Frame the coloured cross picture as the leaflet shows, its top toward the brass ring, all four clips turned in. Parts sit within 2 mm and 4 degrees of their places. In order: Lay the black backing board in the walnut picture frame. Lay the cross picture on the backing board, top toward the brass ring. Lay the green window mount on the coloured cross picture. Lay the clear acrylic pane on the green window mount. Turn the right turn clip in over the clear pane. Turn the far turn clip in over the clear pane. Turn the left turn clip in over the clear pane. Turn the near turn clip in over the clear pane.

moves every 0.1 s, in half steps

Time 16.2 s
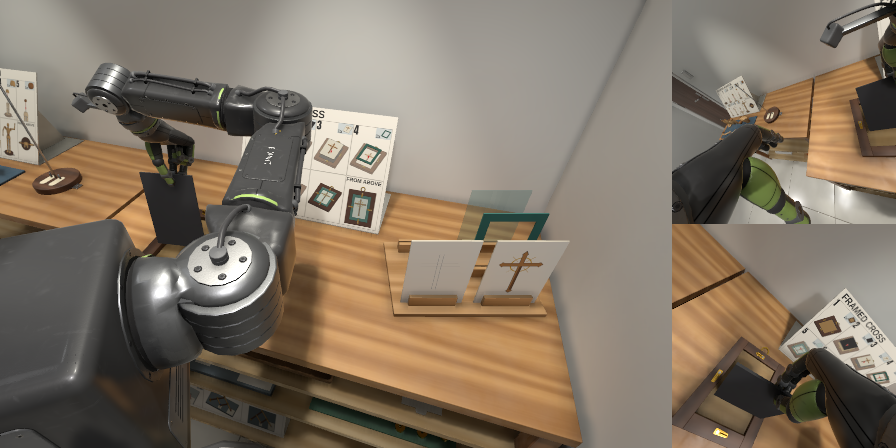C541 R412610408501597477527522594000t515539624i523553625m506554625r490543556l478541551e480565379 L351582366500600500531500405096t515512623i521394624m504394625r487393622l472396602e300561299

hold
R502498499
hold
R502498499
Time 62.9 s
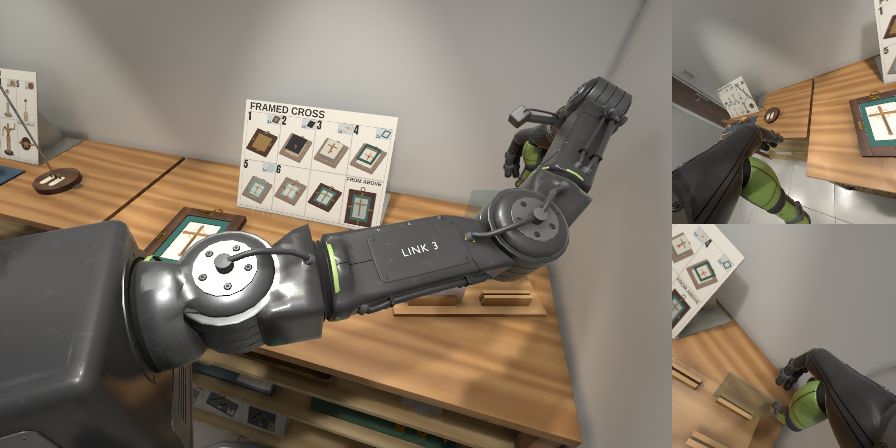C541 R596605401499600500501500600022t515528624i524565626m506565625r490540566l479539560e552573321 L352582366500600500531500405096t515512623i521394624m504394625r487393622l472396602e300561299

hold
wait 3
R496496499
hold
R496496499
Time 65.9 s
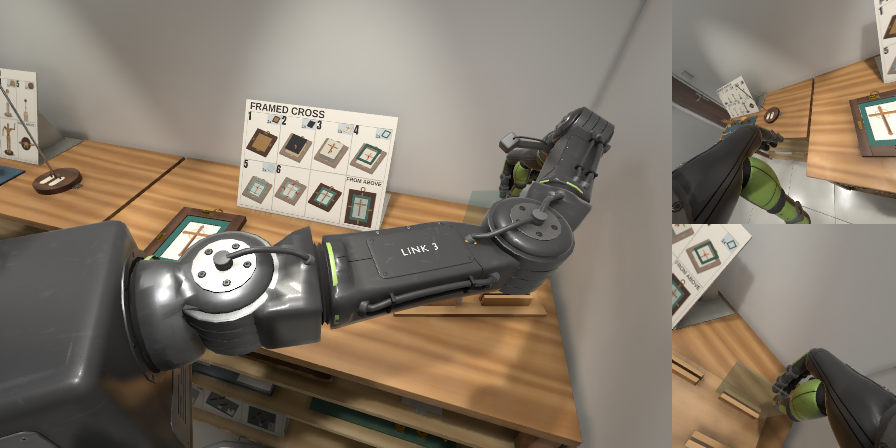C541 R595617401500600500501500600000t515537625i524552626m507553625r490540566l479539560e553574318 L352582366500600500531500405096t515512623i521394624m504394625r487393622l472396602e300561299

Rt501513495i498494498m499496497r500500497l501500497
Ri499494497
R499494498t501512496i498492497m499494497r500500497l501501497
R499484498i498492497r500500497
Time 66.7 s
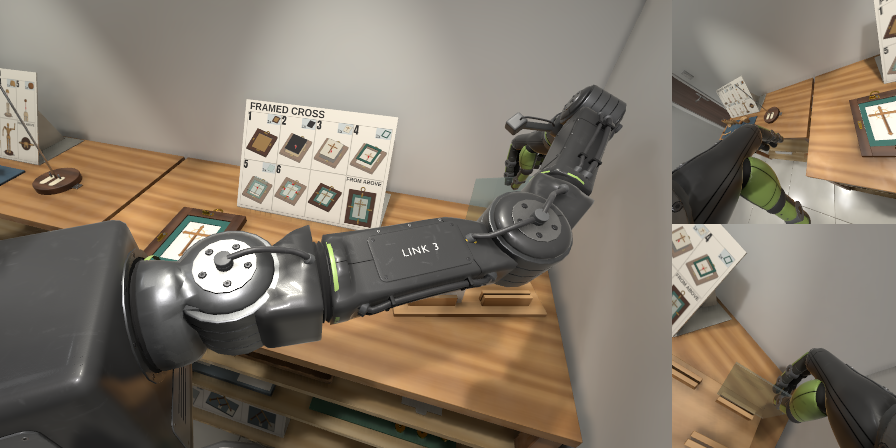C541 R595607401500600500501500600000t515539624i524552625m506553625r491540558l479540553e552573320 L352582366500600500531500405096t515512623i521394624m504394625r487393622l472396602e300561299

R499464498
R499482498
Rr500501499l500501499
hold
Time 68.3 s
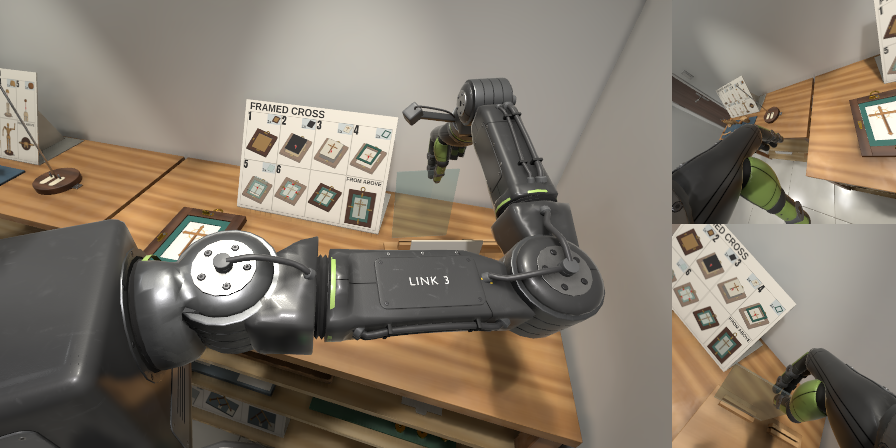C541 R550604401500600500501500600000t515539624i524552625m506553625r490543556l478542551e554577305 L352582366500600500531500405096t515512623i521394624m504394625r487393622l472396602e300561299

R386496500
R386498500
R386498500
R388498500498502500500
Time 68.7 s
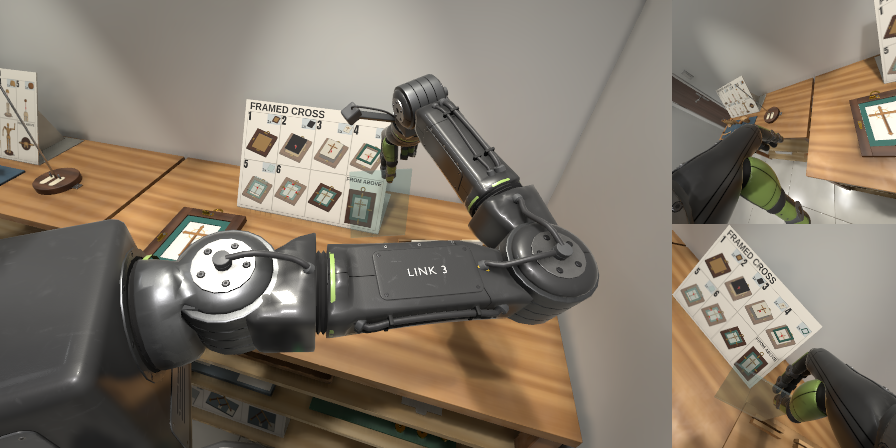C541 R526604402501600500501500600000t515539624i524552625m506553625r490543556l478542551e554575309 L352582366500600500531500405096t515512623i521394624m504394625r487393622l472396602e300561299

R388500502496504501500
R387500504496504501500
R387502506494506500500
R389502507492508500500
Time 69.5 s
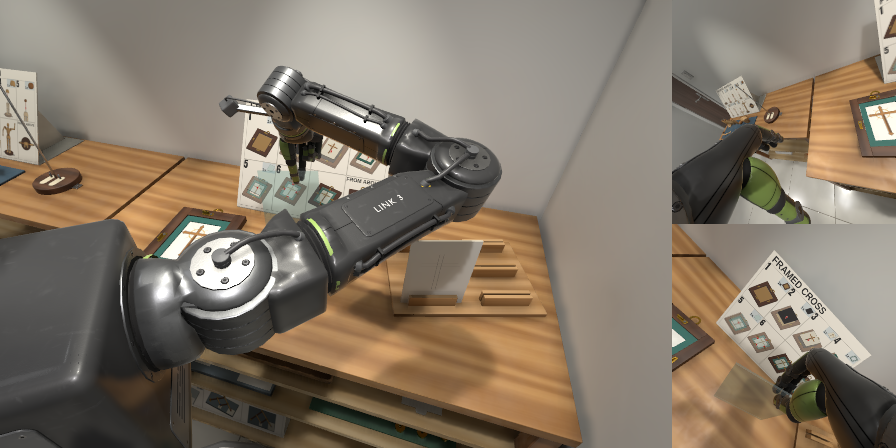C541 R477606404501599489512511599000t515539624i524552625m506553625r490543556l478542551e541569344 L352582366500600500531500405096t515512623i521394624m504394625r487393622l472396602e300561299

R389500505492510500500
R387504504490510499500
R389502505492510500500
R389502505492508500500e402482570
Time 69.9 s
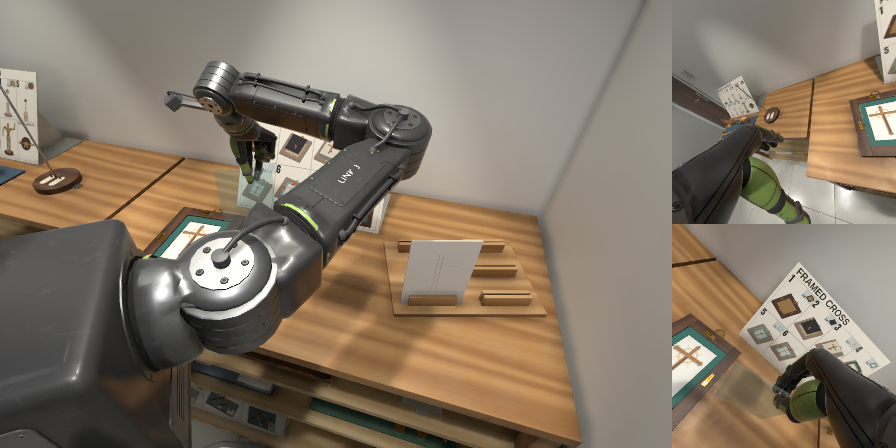C541 R453607406500598482520517596000t515539624i524552625m506553625r490543556l478542551e523565363 L351582366500600500531500405096t515512623i521394624m504394625r487393622l472396602e300561299

R389502505492508500500e398482560
R389502505494510500500
R396504504494508500500
R400508503496506501500
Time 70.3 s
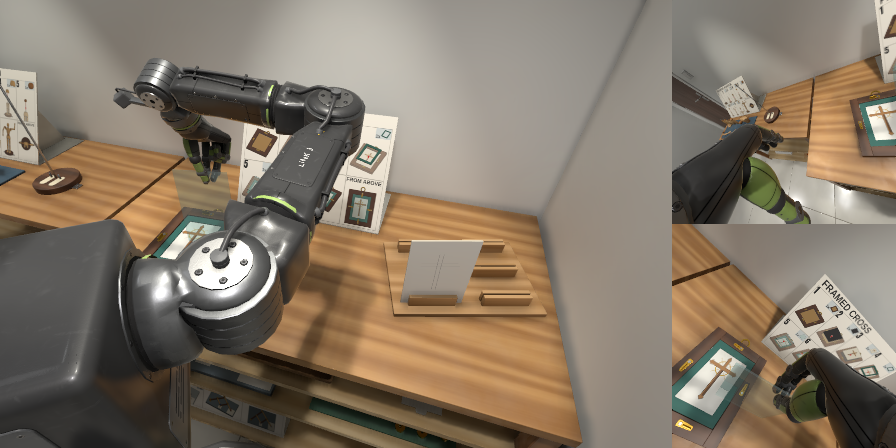C541 R429608407499597477526523594000t515539624i524552625m506553625r490543556l478542551e500563375 L351582366500600500531500405096t515512623i521394624m504394625r487393622l472396602e300561299

R406512503498504501500
R417512503
R440510501500500500500e438500509
R463508501t502513495m500496498e460498504
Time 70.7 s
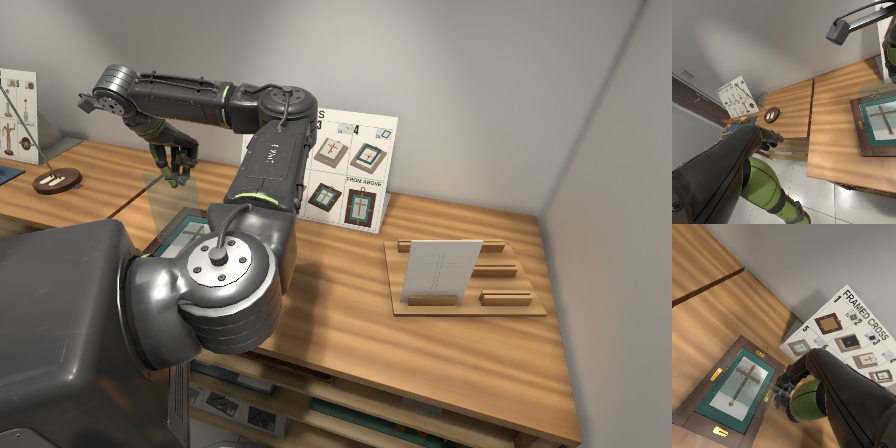C541 R413611408499597476527523593000t515539624i524552625m506553625r490543556l478542551e482564379 L351582366500600500531500405096t515512623i521394624m504394625r487393622l472396602e300561299

R485502500
hold
R502496499
hold
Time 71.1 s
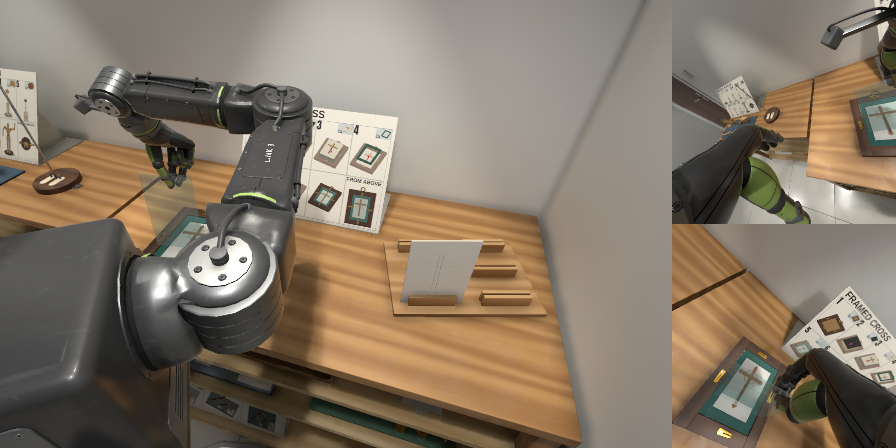C541 R411612408499597476527523593000t515539624i524552625m507553625r490543556l478542551e480563379 L351582366500600500531500405096t515512623i521394624m504394625r487393622l472396602e300561299

hold
hold
R504498499
hold
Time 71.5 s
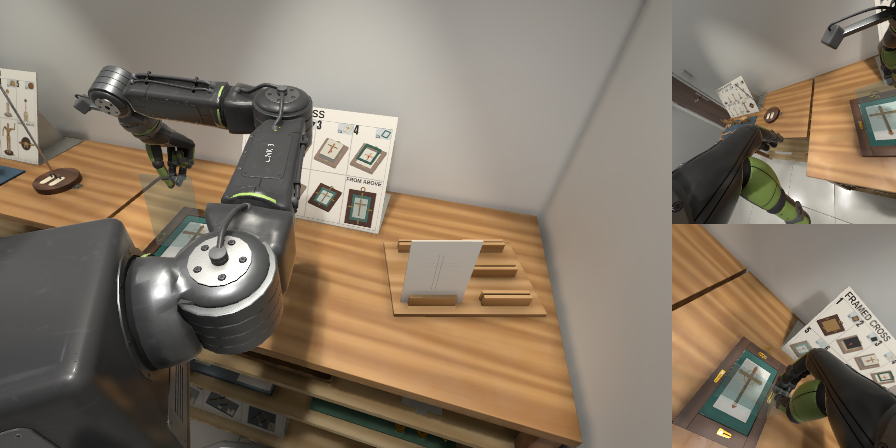C541 R412612408499597476527523593000t515539624i524552625m507553625r490543556l478542551e480563379 L351582366500600500531500405096t515512623i521394624m504394625r487393622l472396602e300561299

hold
hold
hold
hold
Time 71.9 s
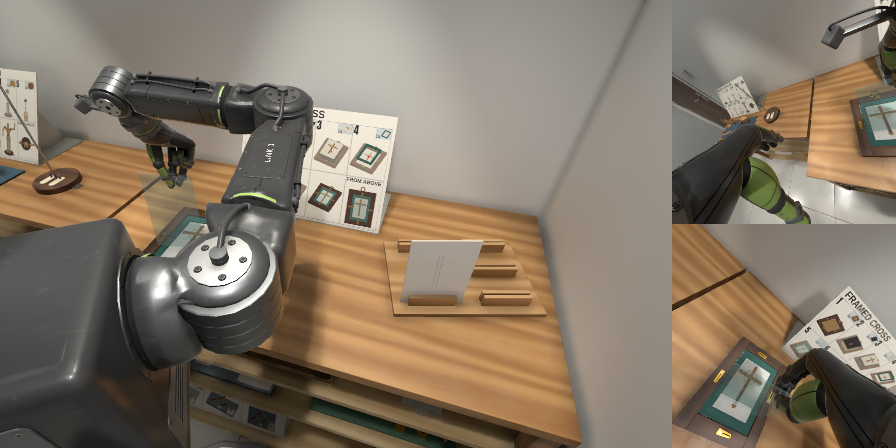C541 R412612408499597476527523593000t515539624i524552625m507553625r490543556l478542551e480563379 L351582366500600500531500405096t515512623i521394624m504394625r487393622l472396602e300561299

hold
R499506473498502501500
R493514453
R495518464498502500500
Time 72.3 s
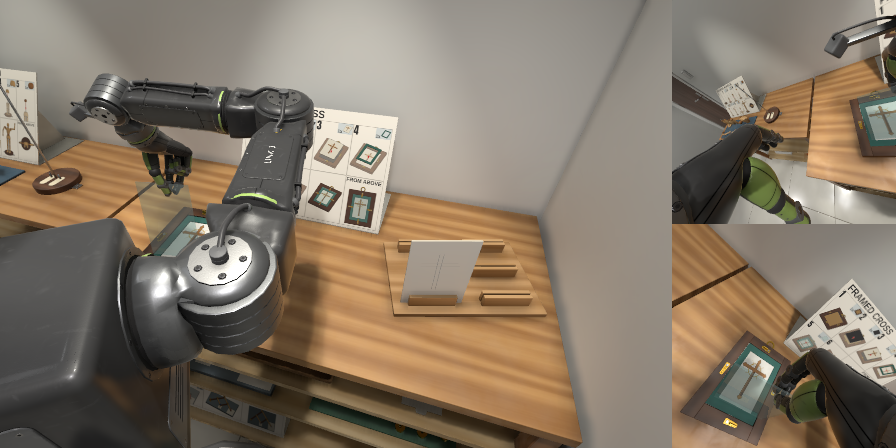C541 R411614402499597475528524593000t515539624i524552625m507553625r490543556l478542551e481565379 L351582366500600500531500405096t515512623i521394624m504394625r487393622l472396602e300561299

R496518483
R495514495
R494506499
R494500500
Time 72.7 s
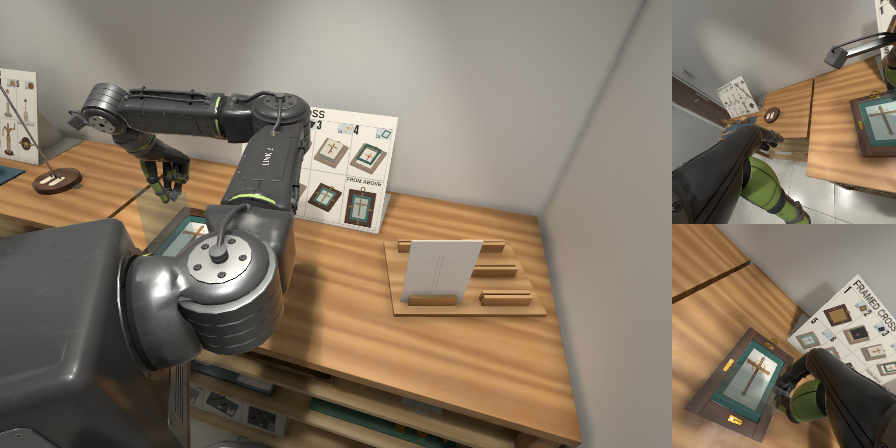C541 R409617401499597475528525593000t515539624i524552625m507553625r490543556l478542551e479566379 L351582366500600500531500405096t515512623i521394624m504394625r487393622l472396602e300561299

R490498499
R488498497
R491502494500500502500
R505508487502500509500
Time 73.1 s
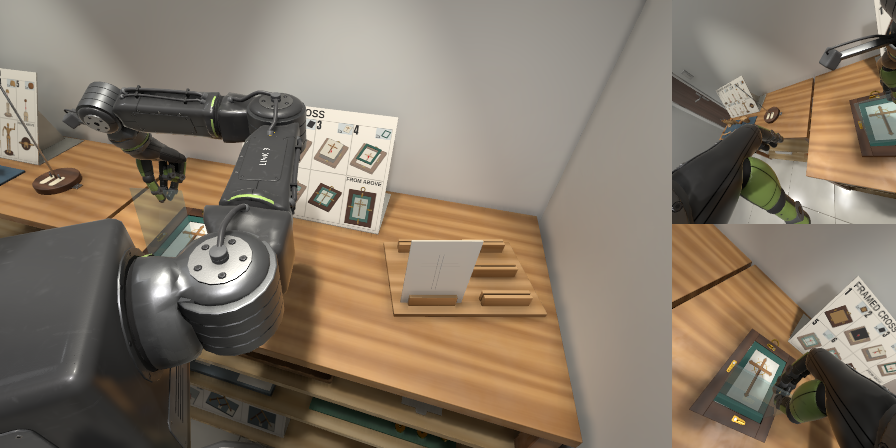C541 R408616401498597475528525593000t514539624i523551625m507553625r490543556l478542551e477566379 L351582366500600500531500405096t515512623i521394624m504394625r487393622l472396602e300561299

R521512481503500513500
R520512485501500511500
hold
R499504496
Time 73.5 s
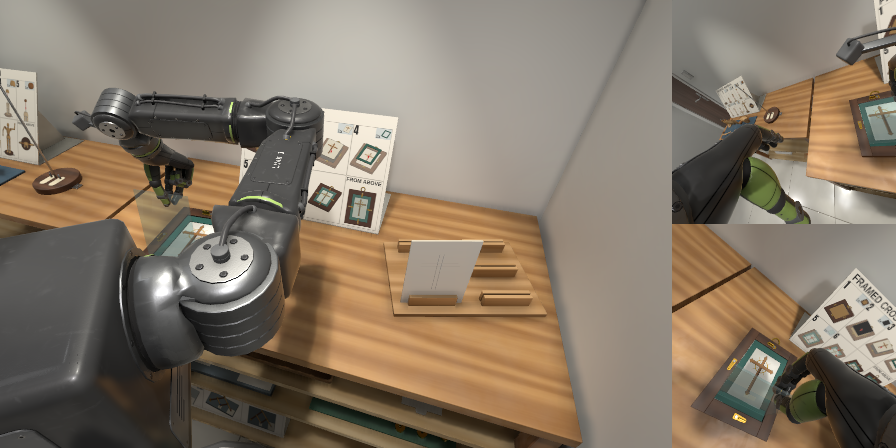C541 R411617399492597477527525593000t514539624i523551625m507553625r490543556l478542551e484568379 L352582366500600500531500405096t515512623i521394624m504394625r487393622l472396602e300561299

hold
hold
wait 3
R500506500496498499500t502506498i499496499m500498499
R502510507494498500500t501500500i500499500m500499500
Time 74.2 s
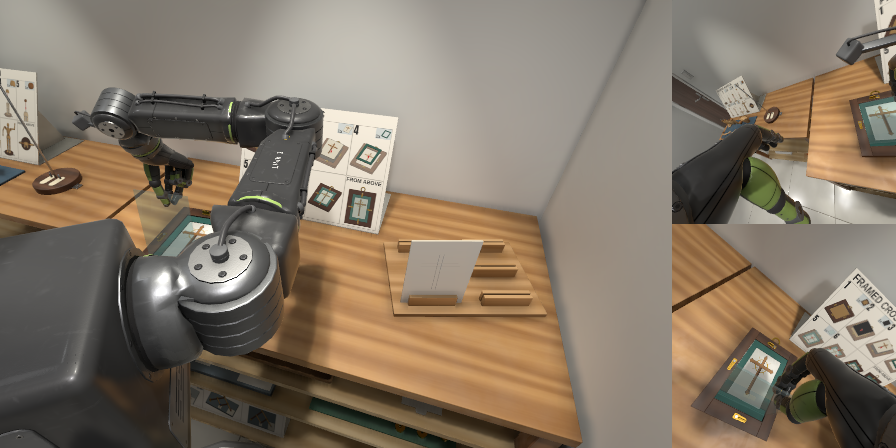C541 R411617399492597476527526593000t514538624i523551625m507553625r490543556l478542551e484568379 L351582366500600500531500405096t515512623i521394624m504394625r487393622l472396602e300561299

R504514517486500505500t500498500i500502500m500502500
R508516527482500506500t500496500i500504500m500505500
R508510527487500503500t500490500i501514500m500512500r500499502l500499501e500502500
R509504523t501478500i500521500m500522500r500496504l501497503
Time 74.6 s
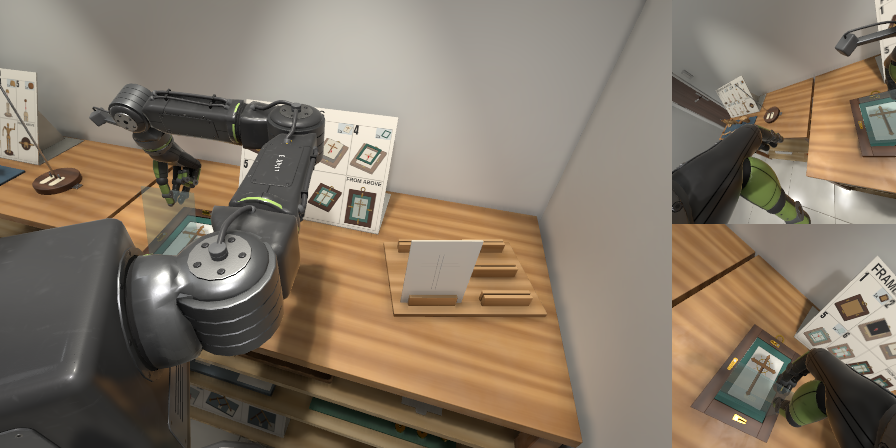C541 R411621404490593466526536590010t514533624i524557626m507559625r490543556l478541551e485570379 L351582366500600500531500405096t515512623i521394624m504394625r487393622l472396602e300561299

R509508529t501483500i500520499r500499505l501498505
R511518536i499512500r500499503
R510530534i500505500r500501504
R509538529l500501503
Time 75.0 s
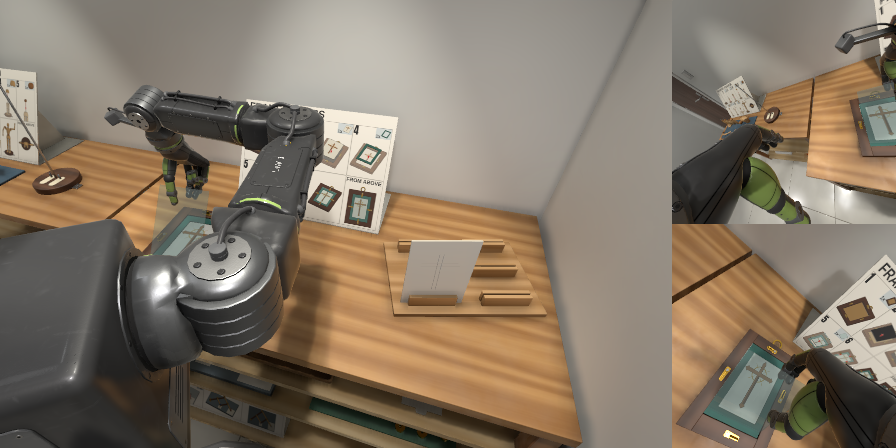C541 R413624410490593465526536590045t515517624i523577625m507577625r490541561l478539556e485572379 L351582366500600500531500405096t515512623i521394624m504394625r487393622l472396602e300561299

R506542524502498500500r500501503
R505546520r500500502l500500502
R504546516502498499500
R505548514502496499500r500499501l500500501
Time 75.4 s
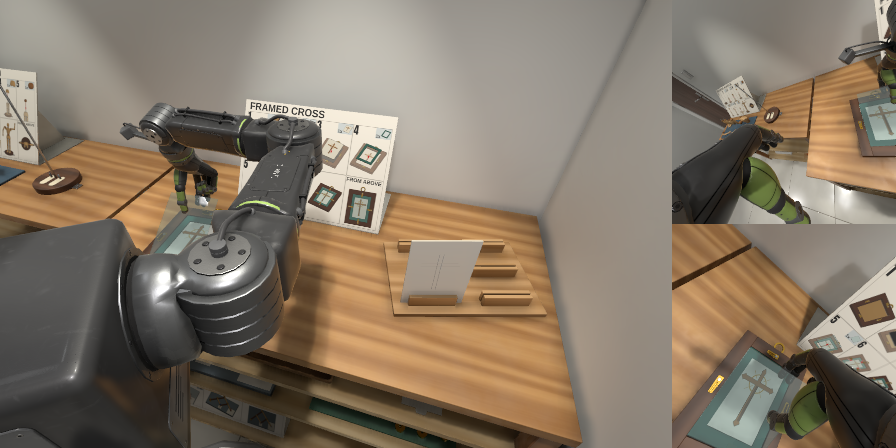C541 R414635416491593466525536590047t515516624i524578625m507577625r490541565l478540558e484577379 L351582366500600500531500405096t515512623i521394624m504394625r487393622l472396602e300561299

R506544516502496500500i500499500l501500501
R508540517502498500500r500499501
R506536518502498500500e492510500
R506532518502498500500e492508500
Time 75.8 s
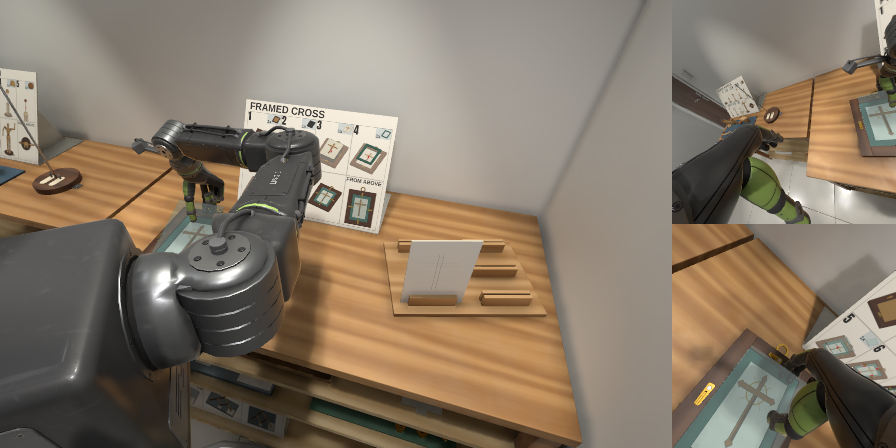C541 R415644420492594466523535591047t515516624i524578625m507577625r490540566l479540559e483581379 L351582366500600500531500405096t515512623i521394624m504394625r487393622l472396602e300561299

R506530516
R506530516
R504518516
R506502516
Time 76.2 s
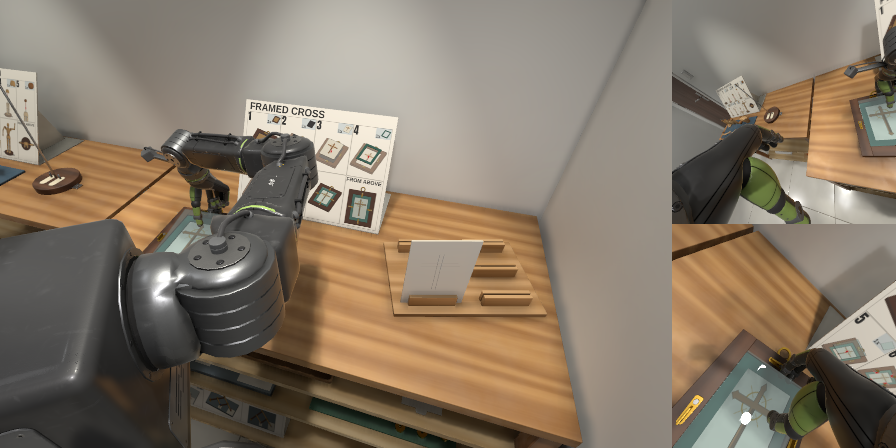C541 R416651424492594466522535591046t515516624i524577625m507577625r490540566l479540559e481584379 L351582366500600500531500405096t515512623i521394624m504394625r487393622l472396602e300561299

R506492516
R503482511502500499500
R501462502507500498500
R500446494511500499500
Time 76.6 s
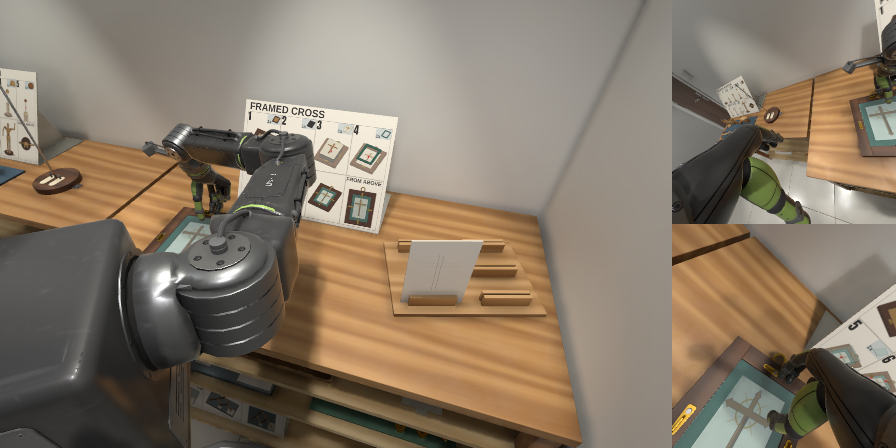C541 R417647427493595468522532592046t515516624i524577625m507577625r490540566l479540559e481582379 L351582366500600500531500405096t515512623i521394624m504394625r487393622l472396602e300561299

R500450492509500498500
R502464492504500499500
R501480496
hold
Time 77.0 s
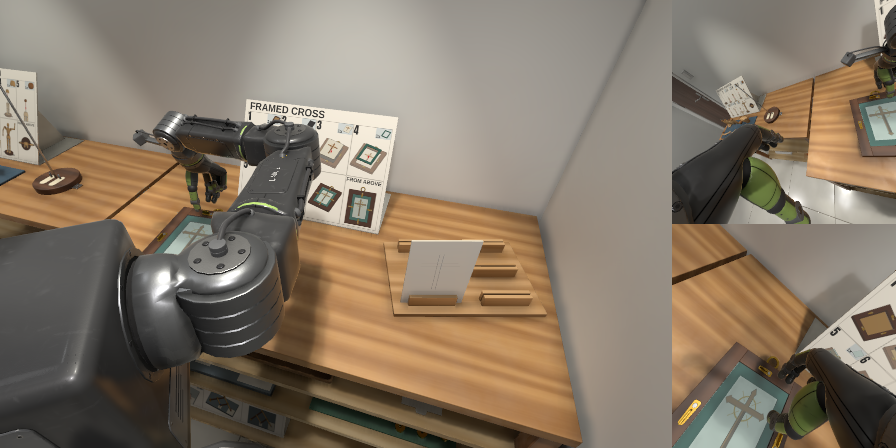C541 R417639426493596473522528593046t515516624i524577625m507577625r490540566l479540559e483579379 L351582366500600500531500405096t515512623i521394624m504394625r487393622l472396602e300561299

hold
hold
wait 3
Rt504502501i500504500m500501501
Rt528516499i501519499m500511502r500499505l500499501
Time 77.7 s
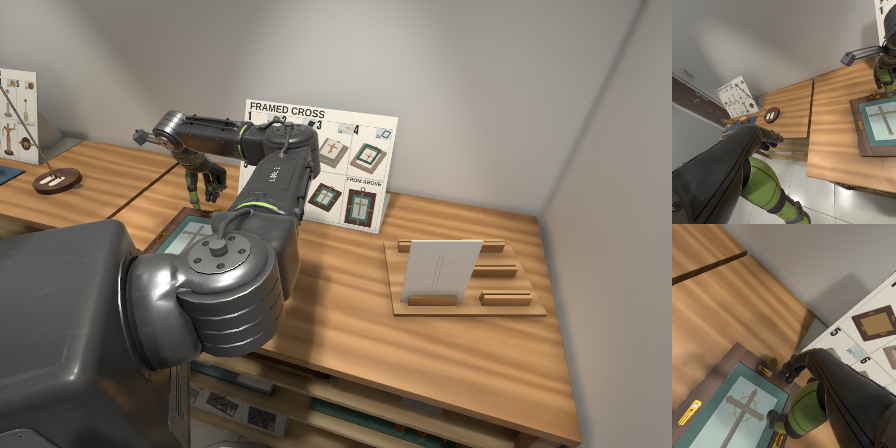C541 R417639426493596473522528593047t519517625i524580626m507578626r490540566l479540559e483579379 L351582366500600500531500405096t515512623i521394624m504394625r487393622l472396602e300561299

Rt548538487i502541491m499539500r498509535l499500516
Rt547557469i502555475m498560488r493551554l492520540
R500498498502500500500t519564457i502543474m498557477r493595529l483563536
Rt493552462i501522483m498534478r495587498l480576510
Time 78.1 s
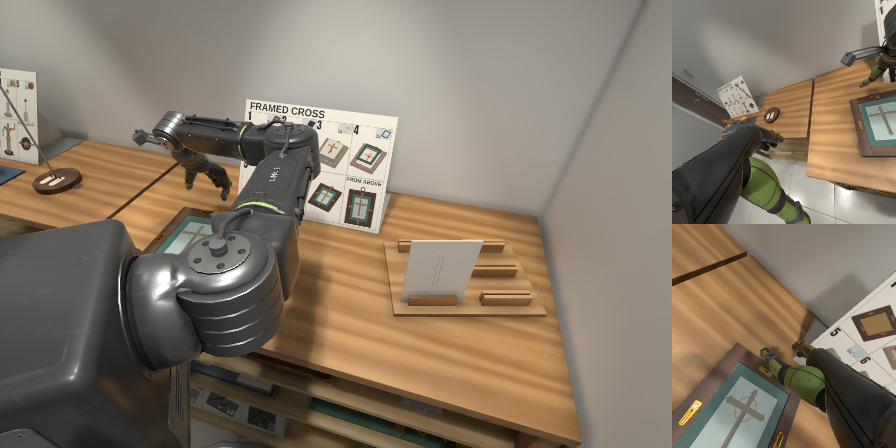C541 R417639426493596473522528593043t572584588i527639601m505645611r483613619l466581605e483579379 L351582366500600500531500405096t515512623i521394624m504394625r487393622l472396602e300561299

Ri500508492l488556487
R502498499t490510494i500501499m500503497r500512492l497521488
Rt496497507i501493507m500481514r501492505
Rt493488514i502485514m500424520r503446517l503478513
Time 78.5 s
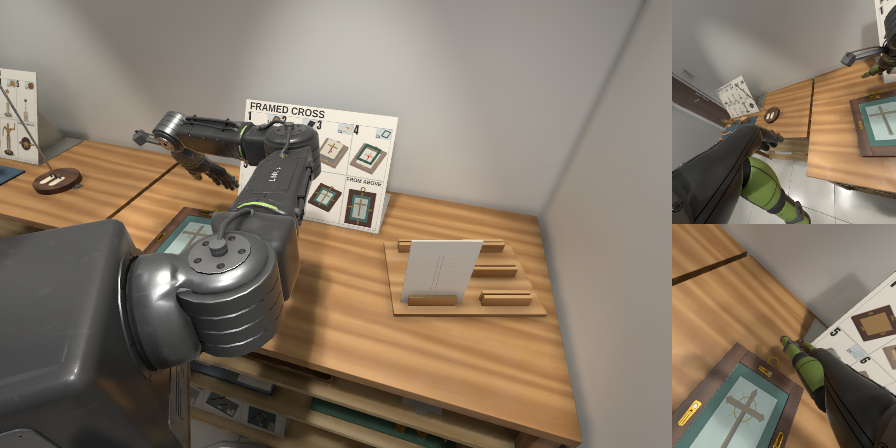C541 R417639426493596473522528593023t558600580i527638603m504637615r484630610l459617591e483579379 L351582366500600500531500405096t515512623i521394624m504394625r487393622l472396602e300561299

Rt484482517i502474519m501395483r506407489l513436507
Rt477482512m501419446r506418449l517423473
Rt482488506m501467448r504459444l512450451
Rt491494502i500492504r501493469l507486461
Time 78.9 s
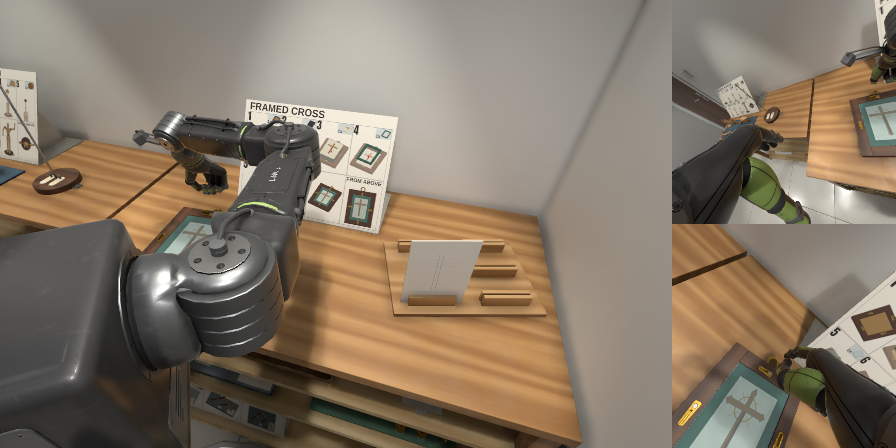C541 R417639426493596473522528593000t534580595i529615619m505539571r490536567l477536563e483579379 L351582366500600500531500405096t515512623i521394624m504394625r487393622l472396602e300561299

Rm500500493l503501484
Rt500498500m500501494r500501494
R504498491498502500500
R510500478496504501500t500499499r500501497
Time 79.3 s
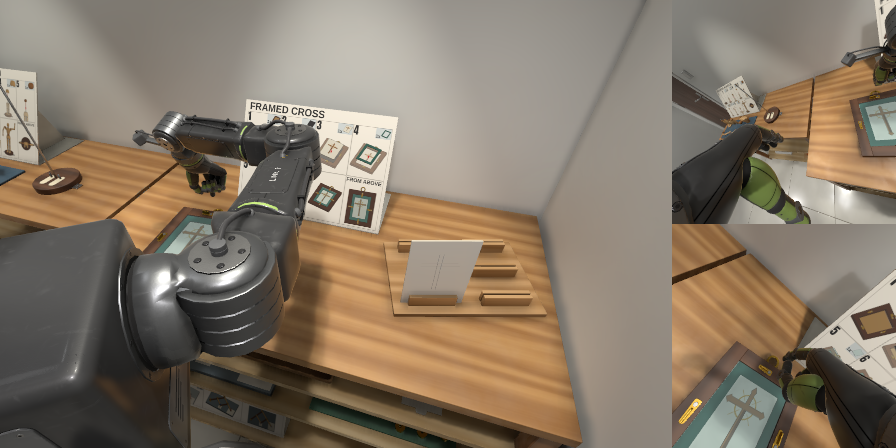C541 R417639425493596472523529593000t533578595i529610621m505540564r490537559l479537555e483579379 L351582366500600500531500405096t515512623i521394624m504394625r487393622l472396602e300561299

R520500455491510504500
R532502430486518505500e550498492
R539504411484522506500
R541506405482522508500
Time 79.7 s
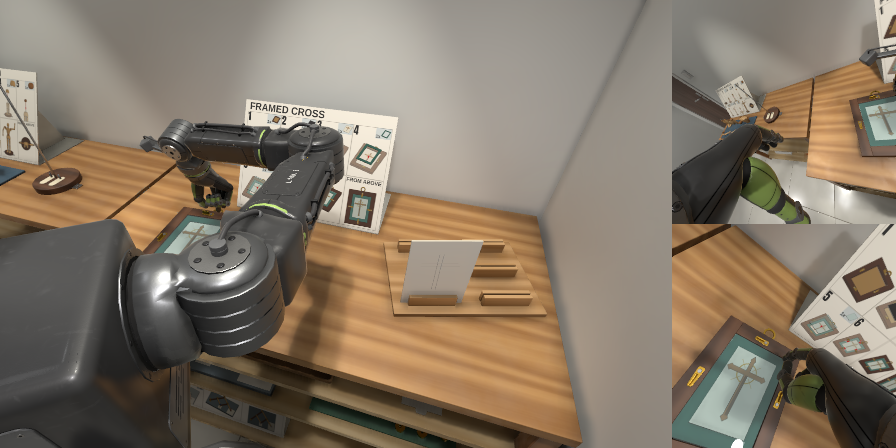C541 R423640411486593466532537587000t533578594i529610622m505540564r490537559l479537555e493579377 L351582366501600500531500405096t515512623i521394624m504394625r487393622l472396602e300561299

R537510412482520508500
R533518428484518506500
R522524448487512503500
R511528474
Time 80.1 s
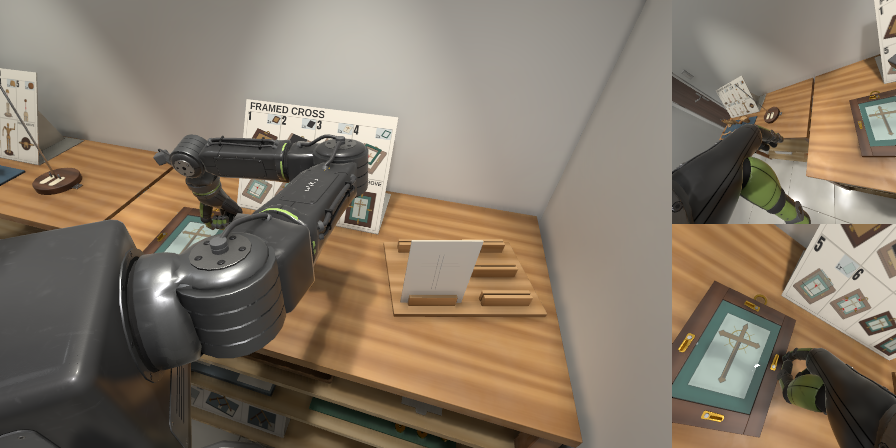C541 R429645395477588458541548577000t533578594i529610622m505540564r490537559l479537555e503583374 L351582366500600500531500405096t515512623i521394624m504394625r487393622l472396602e300561299

R500522492
R489510501
R484500504
R482498506
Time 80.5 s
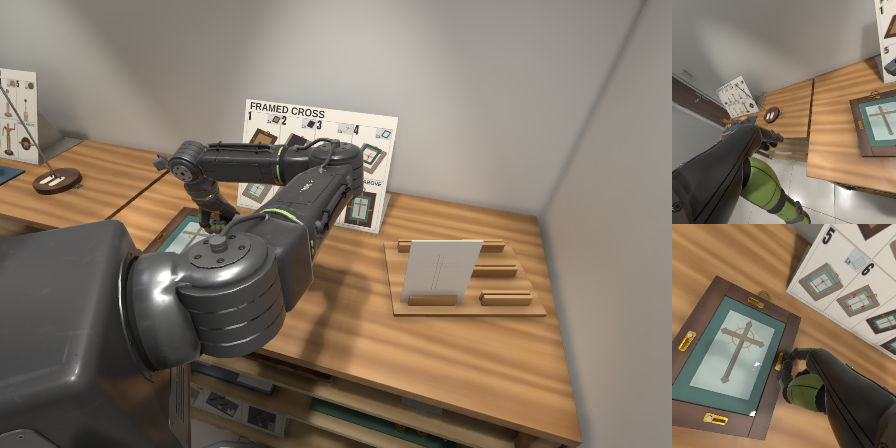C541 R427647395477588457542548577000t533578594i529610622m505540564r490537559l479537555e501584374 L351582366500600500531500405096t515512623i521394624m504394625r487393622l472396602e300561299

R479498503e480496507
R479498501e480494507
R479496495
R482498489
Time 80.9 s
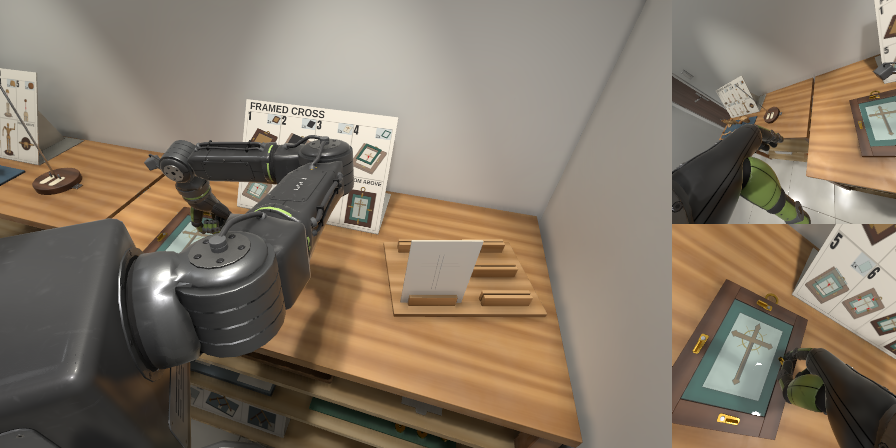C541 R422647395477588458542548577000t533578594i529611621m505540564r490537559l479537555e497584376 L351582366500600500531500405096t515512623i521394624m504394625r487393622l472396602e300561299

R487498486
R492498490
R497492495
R498480500i500498500
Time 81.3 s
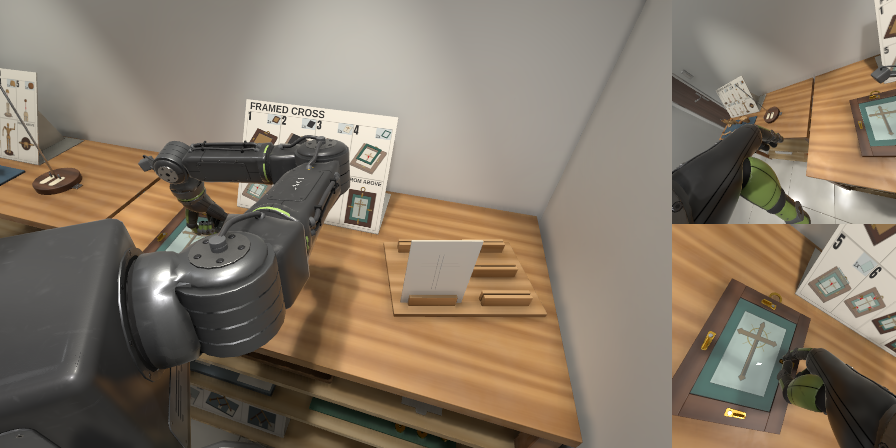C541 R421646394477588458542548577000t533578594i529611621m505540564r490537559l479537555e495584376 L351582366500600500531500405096t515512623i521394624m504394625r487393622l472396602e300561299

R494472515
R484472539
R475478564i500501500
R471488579
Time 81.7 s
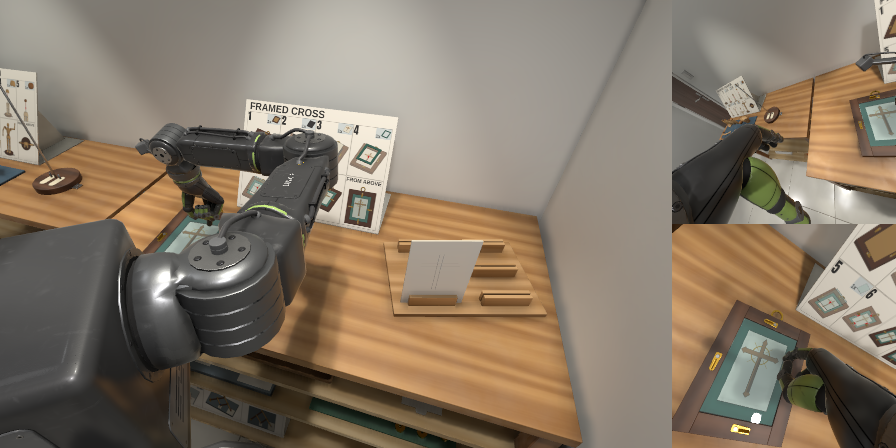C541 R417641405477588457541548577000t533578594i529610621m505540564r490537559l479537555e490582378 L351582366500600500531500405096t515512623i521394624m504394625r487393622l472396602e300561299

R468496585
R468498585e428490508
R473502574e429496504
R479512557e440506499
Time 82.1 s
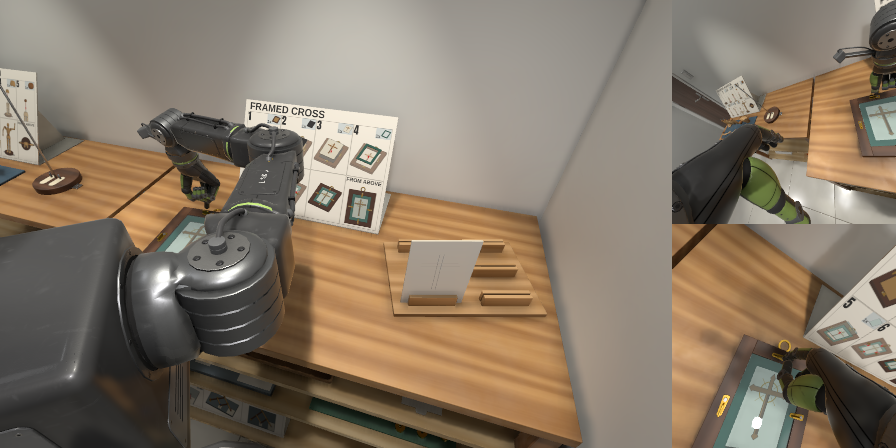C541 R410642422477587457541549577000t533578594i529610621m505540564r490537559l479537555e475581379 L351582366500600500531500405096t515512623i521394624m504394625r487393622l472396602e300561299

R487524534
R496526515
R500520502
R499508489
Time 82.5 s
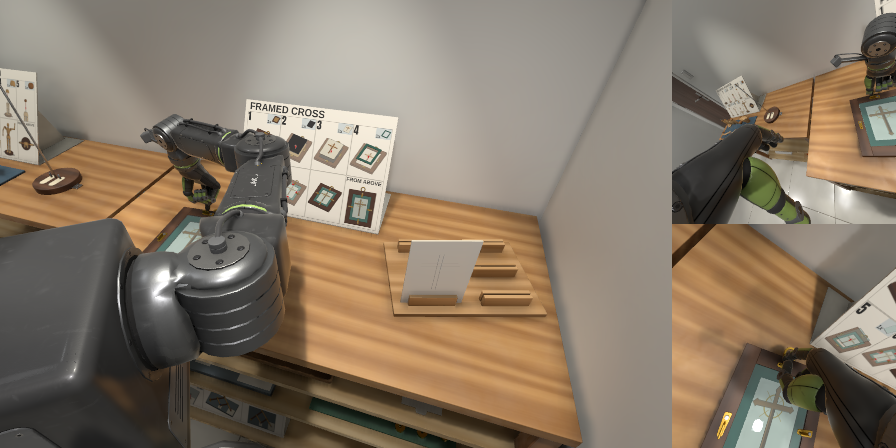C541 R408647425477588457541548577000t533578594i529610621m505540564r490537559l479537555e470583379 L351582366500600500531500405096t515512623i521394624m504394625r487393622l472396602e300561299

R497500481
R495498478
R497498479
R502498478
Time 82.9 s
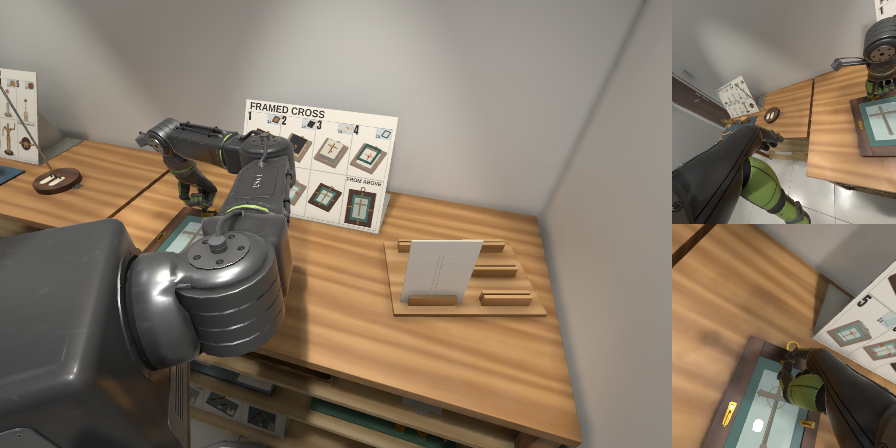C541 R407647421477588458542548577000t533578594i529611621m505540564r490537559l479537555e472584379 L351582366500600500531500405096t515512623i521394624m504394625r487393622l472396602e300561299

R506498477
R510498478i499498501
R510498484
Ri499498501
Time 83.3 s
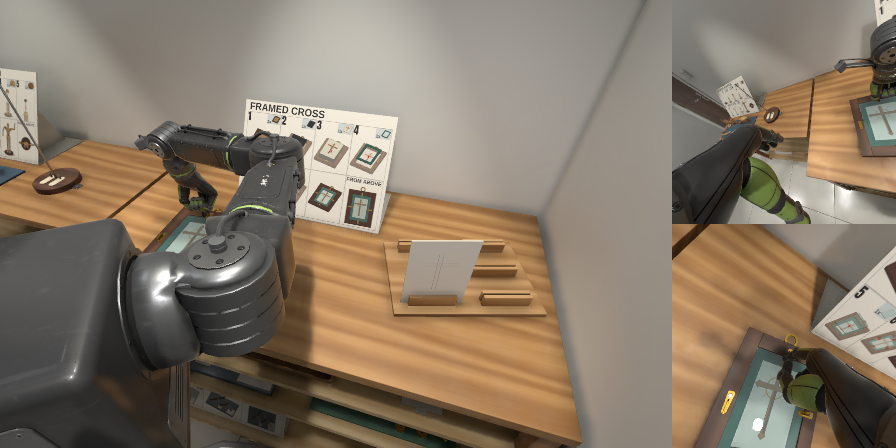C541 R409647417477588458541548577000t533578594i529610622m505540564r490537559l479537555e476584379 L351582366500600500531500405096t515512623i521394624m504394625r487393622l472396602e300561299

hold
hold
R505498497
Ri499500500
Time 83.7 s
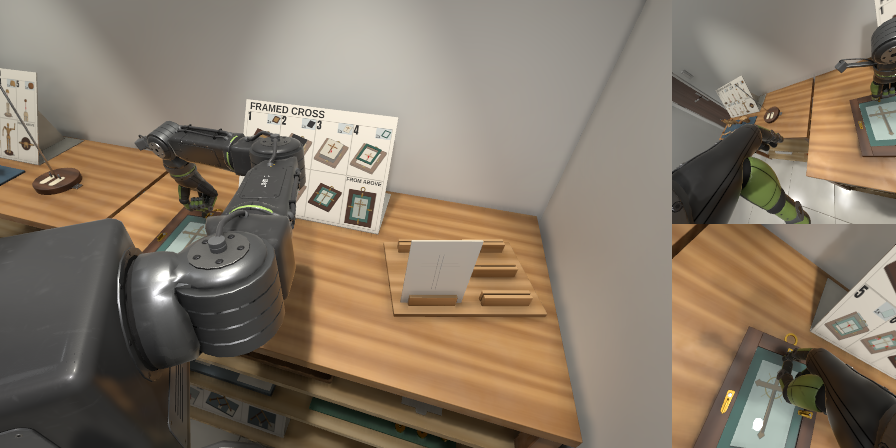C541 R409647417477588458541548577000t533578594i529609622m505540564r490537559l479537555e476584379 L351582366500600500531500405096t515512623i521394624m504394625r487393622l472396602e300561299

R505488497
R498476493
R478470480
R454472463e471486501
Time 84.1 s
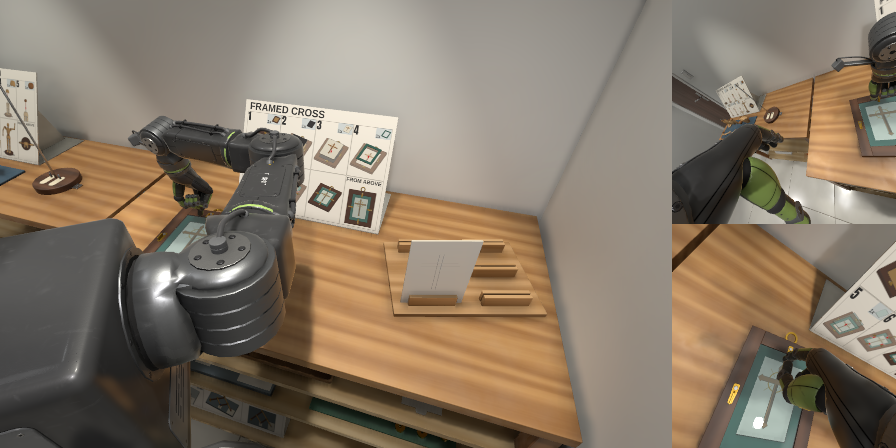C541 R406642414477588458541548577000t533578594i528609622m505540564r490537559l479537555e475583379 L351582366500600500531500405096t515512623i521394624m504394625r487393622l472396602e300561299

R436482453i501501499e457490499
R428494444e447498497
R426500444e442504493
R429500447e442502491
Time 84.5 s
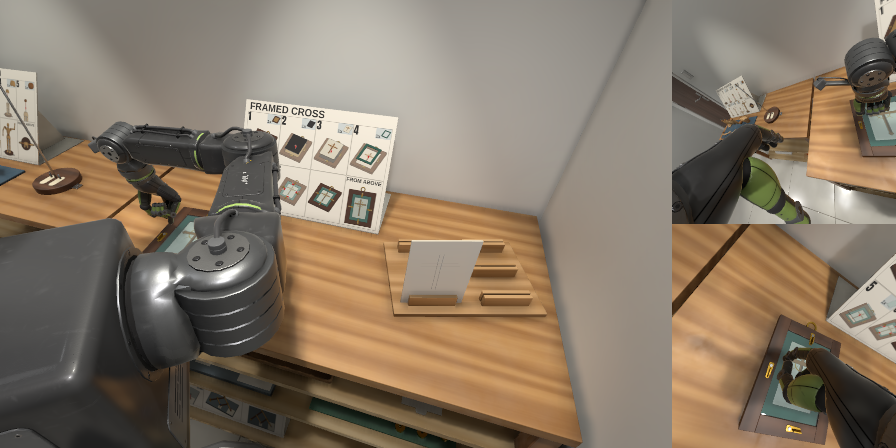C541 R390641403477588458541548577000t533578594i529610621m505540564r490537559l479537555e465581378 L351582366500600500531500405096t515512623i521394624m504394625r487393622l472396602e300561299

R445508457
R462518470
R482524483
R496524493
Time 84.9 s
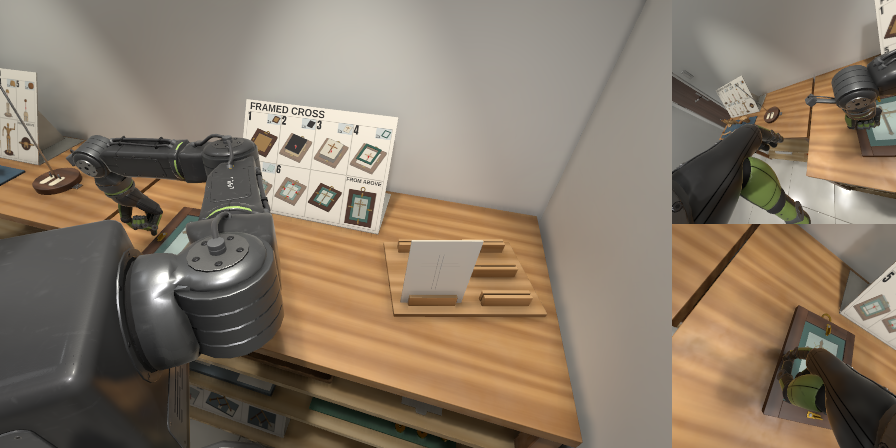C541 R382646397478588458542548577000t533578594i529610621m505540564r490537559l479537555e457584377 L351582366501600500531500405096t515512623i521394624m504394625r487393622l472396602e300561299

R507512496
R516502494
R522498493
R523498491
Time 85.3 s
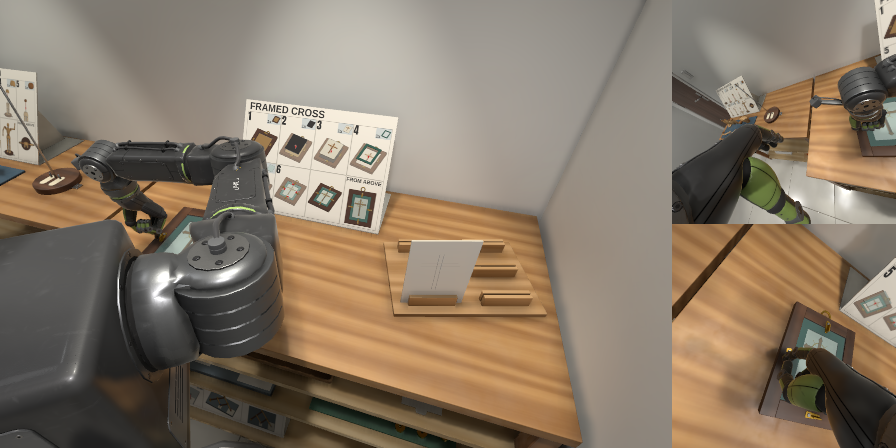C541 R385647396477588458541548577000t533578594i530610621m505540564r490537559l479537555e460585377 L351582366501600500531500405096t515512623i521394624m504394625r487393622l472396602e300561299

R524498496i499500501
R522498502
R523498508
R520498509i499501499
